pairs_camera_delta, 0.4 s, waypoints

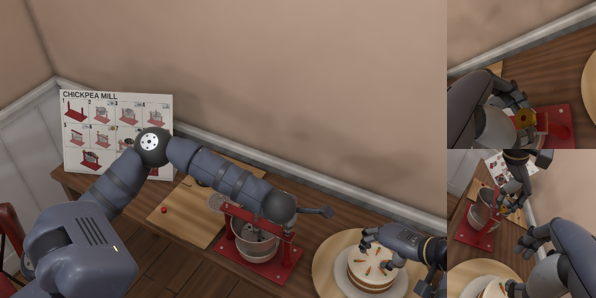R 342 240 989, -14 53 83, -65 -69 33, 36, tips 15 21 124, 24 73 126, 6 72 125, -10 40 66, -21 39 60. L 166 198 1131, 9 74 67, -16 67 -72, 21, tips 16 -27 124, 24 -63 125, 6 -64 125, -10 -43 56, -22 -42 50. Camera 1096, -9 -74 -67

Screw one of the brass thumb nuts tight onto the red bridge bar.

R: position x=+0 y=+0 z=+0 grip=-1 thumb thumb_x=+0 thumb_y=+0 thumb_z=+0 index index_x=+0 index_y=+1 index_z=+0 middle middle_x=-1 middle_y=+0 middle_z=+0 ring ring_x=+0 ring_y=+1 ring_z=+0 little little_x=+0 little_y=+0 little_z=+0 | L: position x=+1 y=+8 z=+7 rotation rx=+0.0 ry=+0.1 rz=+0.0 grip=-14 thumb thumb_x=+2 thumb_y=-14 thumb_z=-4 index index_x=-2 index_y=+7 index_z=-2 middle middle_x=+0 middle_y=+7 middle_z=-2 ring ring_x=+0 ring_y=+1 ring_z=+1 little little_x=+1 little_y=+1 little_z=+0
